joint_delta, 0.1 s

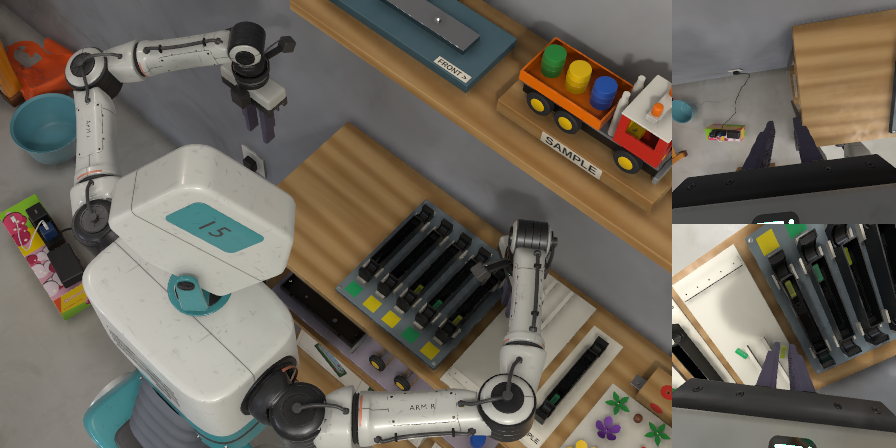R joints 97 48 -96 84 95 -89 -109, 525 -301 36, 0 0 -100, 57 82 0, 16. L joints 101 56 -82 104 100 -105 -129, 438 281 132, 0 0 -100, 3 -100 0, 35. Torso joints 247. Base. Camera -254 -656 1734, 35 37 -86, 70 -71 -2

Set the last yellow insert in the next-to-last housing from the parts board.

R493500499501496506505500
